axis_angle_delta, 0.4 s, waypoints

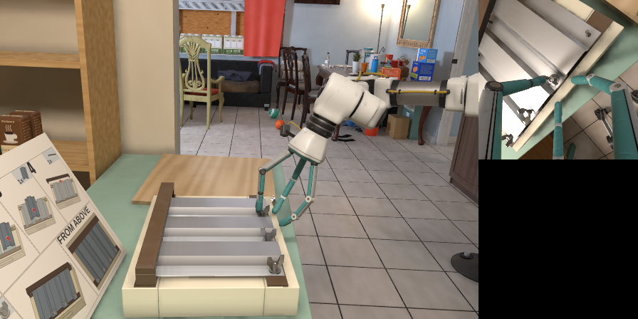R 597 40 85, 39 16 -91, -84 -33 -42, 54, tips 0 -32 199, 29 17 199, -29 17 200. Base. Camera 517 854 483, 18 -93 -32, -98 -21 4

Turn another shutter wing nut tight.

position: -0.7 -2.7 0.0; rotation: 0.19 -0.33 -0.92 0.2; gripper: 5.7; thumb: 0.0 -0.6 0.1; index: 0.0 0.0 0.0; middle: 0.0 0.0 0.0
base: 0.0 0.0 0.0
